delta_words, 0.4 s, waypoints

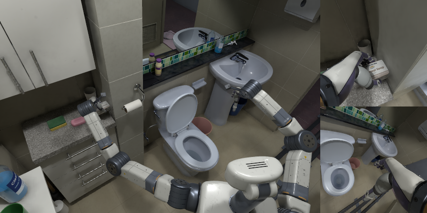R 467 792 805, 0 100 0, 23 0 97, 96, tips 15 -12 123, 21 106 124, 4 106 125, -13 107 122, -28 104 102. L -305 902 831, 36 87 33, 59 6 -81, 57, tips 15 -12 125, 21 -84 126, 4 -84 125, -12 -83 121, -27 -83 109. Camera 988, 4 72 69, 100 -5 0

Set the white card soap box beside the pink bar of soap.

R right 0 L left 124 down 1 near 98 ccw 21 tipright 1 close 15t500482498i500509500m500505500r499502500l500500500
